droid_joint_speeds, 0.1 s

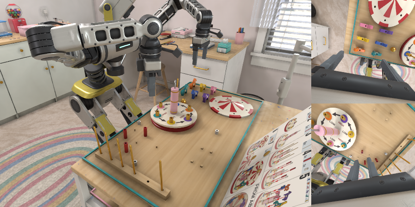R joints 124 49 -107 103 -66 94 8, 420 -218 212, 0 1 -100, 69 -72 -1, 24. L joints -26 132 33 113 124 -76 40, 384 270 185, 0 0 -100, 0 -100 0, 110. Torso joints 221. Base. Camera 793 -739 527, -49 72 -50, 83 56 0

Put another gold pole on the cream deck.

[0.00, 0.46, -0.15, -0.15, -0.21, 0.10, -0.71, 0.78, 0.00, 0.01, 0.01, -0.01, 0.01, -0.01, -0.01, 0.00, -0.005, 0.000, 0.000, 0.00]
